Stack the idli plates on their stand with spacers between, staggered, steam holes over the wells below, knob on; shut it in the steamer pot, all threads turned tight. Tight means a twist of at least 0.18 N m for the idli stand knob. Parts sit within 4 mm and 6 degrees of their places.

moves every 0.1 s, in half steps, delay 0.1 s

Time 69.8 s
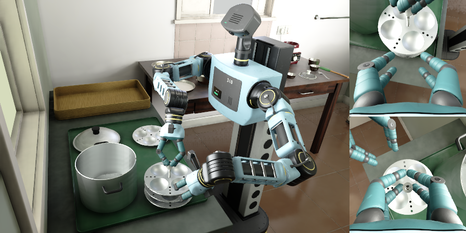C529 R501650435494582444401500510002t519489628i519507627m481516630r481484630e491612542 L517658413471582550586499552050t519533631i519467631m481467632r481533631e599635418

R501542504t500501500i500499500m500492497r500508497
R502546502t500508497i500489496m500484494r500515494
R502542502t500510496i500485493m500480492r500519492
R501534504i500489494m500482492r500518492
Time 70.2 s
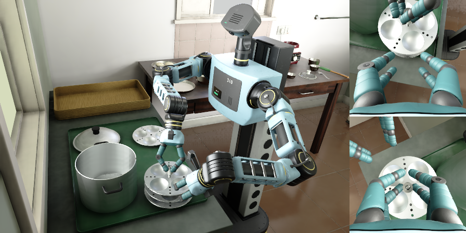C529 R501657435494583444400500510000t519490628i519506627m481516630r481484630e491615542 L517658413471582550586499552050t519533631i519467631m481467632r481533631e599635418

R501520504t500502499i500496498m500484493r500516493
Rt500496502i500505502m500493498r500507498
Rt500493503i500510504m500498500r500502500
Rm500498499r500502499
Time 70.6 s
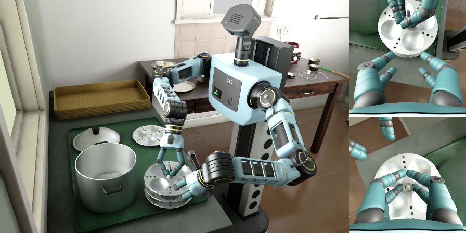C529 R501660435494582444400500510000t519490628i519506627m481516631r481484630e491617542 L517658413471582550586499552050t519533631i519467631m481467632r481533631e599635418

Rt500499500i500502500m500493497r500508497
Rt500505498i500493497m500488495r500513495
Rt500506498m500487495r500513495
Rt500499500i500500499m500494498r500506498
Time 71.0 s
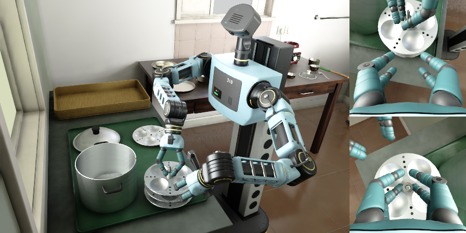C529 R501660435494583444401500510003t519489629i519508628m481516630r481484630e491617542 L517658413471582550586499552050t519533631i519467631m481467632r481533631e599635418

Rt500486502i500516503m500507500r500493500
Rt500478503i500526505m500516501r500484501
Rt500481502i500523504m500518501r500483501
Rm500513500
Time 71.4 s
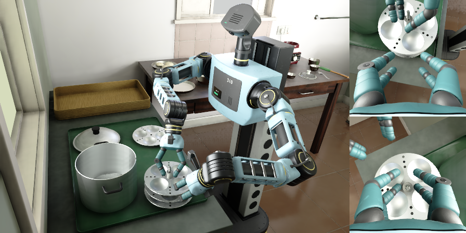C529 R501660436494583444401500510033t519474631i519523631m481524631r481475631e491617542 L517658413471582550586499552050t519533631i519467631m481467632r481533631e599635418

Ri500507500m500506500r500495500
hold
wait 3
R502494502
R501488506 L501498506
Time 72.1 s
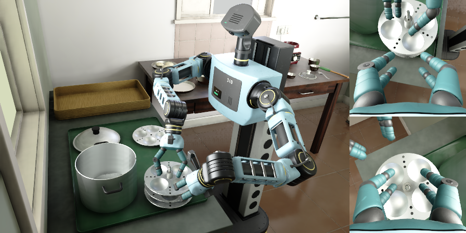C529 R501660436494583444401500510050t519467631i519533631m481533631r481467631e491617542 L517658413471582550586499552050t519533631i519467631m481467632r481533631e599635418

R496482520 L505498522
R491476541 L508498545
R483468568 L515498577e538504504
R477460593 L519500605e548506507
